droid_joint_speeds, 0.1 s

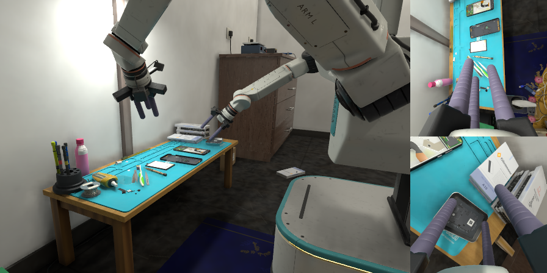R joints 126 62 28 104 62 25 -52, 707 -385 338, 65 15 -75, 73 16 67, 85. L joints 143 42 28 100 -4 -49 116, 656 169 527, 23 -60 -77, -97 -16 -16, 32. Torso joints 171. Camera 137 817 652, 43 -87 -24, -89 -45 1

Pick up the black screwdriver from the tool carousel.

[-0.07, 0.03, 0.40, -0.10, 1.00, 0.43, -0.85, 0.27, -0.08, -0.14, 0.03, -0.23, -0.17, -0.26, -0.24, 0.73, -0.001]
